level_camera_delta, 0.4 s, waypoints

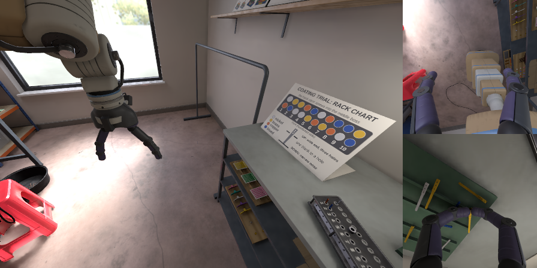R 601 498 122, 0 100 0, -72 0 69, 0, tips 0 -8 130, 0 10 133. L -191 277 282, 0 100 0, 100 0 3, 126, tips 0 75 146, 0 -74 147. Base. Head -2 36. Camera 1336, 0 59 81, 100 0 0

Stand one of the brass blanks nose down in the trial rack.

R502498501500500500499t500503497i500490493 L500500500500500500500
